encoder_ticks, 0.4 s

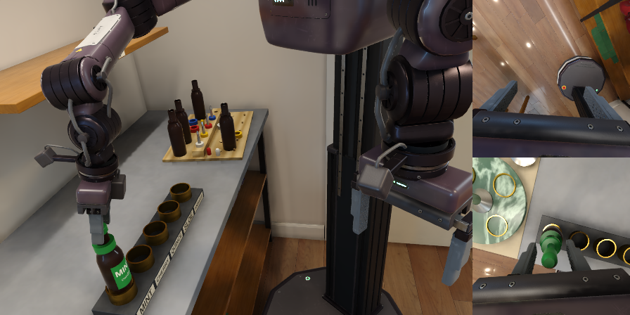R joints 76 11 -94 59 -74 -22 168, 597 -78 214, 21 -12 -97, -52 -86 0, 48. L joints -28 97 13 125 -74 -3 127, 336 366 296, 0 0 -100, 0 -100 0, 110. Torso joints 930. Base. Camera 678 529 637, -49 -72 -49, -79 61 -11
2913,2174,982,2721,1203,1793,3959,48,1735,3153,2197,3474,1202,2012,3498,110,930,0,0,2048

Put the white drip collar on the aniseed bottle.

2938,2206,1008,2816,1146,1792,3982,51,1737,3151,2197,3475,1200,2010,3498,110,930,0,0,2048
